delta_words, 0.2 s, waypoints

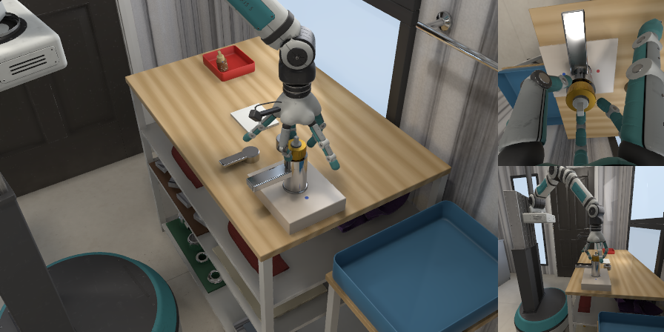R 75 771 965, 0 100 0, 51 0 86, 58, tips 0 -37 147, 109 -36 132, 22 30 147, -22 30 147, -112 -36 130. Base. Camera 937, -3 65 76, 100 4 0

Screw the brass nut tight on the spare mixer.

R away 1 ccw 48 open 1i504499496m501500500r500500500l500500500 B500500500
